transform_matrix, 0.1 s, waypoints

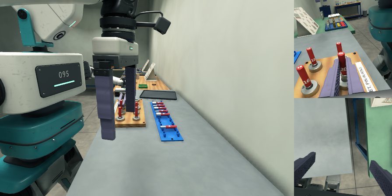R 420 -160 225, 0 0 -100, 0 -100 0, 128. L 235 319 77, 17 -95 -28, -98 -17 0, 14. Base. Camera 534 -454 367, -18 94 -29, 98 19 2
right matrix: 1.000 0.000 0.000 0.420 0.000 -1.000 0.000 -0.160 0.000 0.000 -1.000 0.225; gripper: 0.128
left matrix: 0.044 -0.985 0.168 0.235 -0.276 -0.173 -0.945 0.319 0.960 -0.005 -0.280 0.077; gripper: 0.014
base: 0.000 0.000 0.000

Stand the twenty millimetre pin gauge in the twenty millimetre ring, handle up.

right matrix: 1.000 0.000 0.000 0.420 0.000 -1.000 0.000 -0.160 0.000 0.000 -1.000 0.226
left matrix: 0.044 -0.985 0.168 0.235 -0.276 -0.174 -0.945 0.319 0.960 -0.005 -0.280 0.072; gripper: 0.007
base: 0.000 0.000 -0.001
